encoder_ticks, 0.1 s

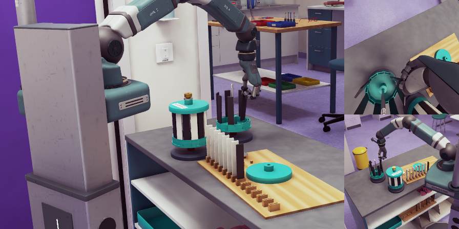R joints 6 58 66 55 95, 699 -29 190, 11 59 -80, -14 -79 -60, 0, tips 17 46 121, 21 55 98, 4 58 104. Torso joints 767. Base. Camera -900 -1119 628, 71 65 -25, 66 -75 -6
2111,2713,2803,2676,3125,0,17,46,121,21,55,98,4,58,104,767,0,0,2048

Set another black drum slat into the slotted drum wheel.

2120,2719,2802,2672,3127,0,17,52,119,22,54,98,4,57,104,767,0,0,2048
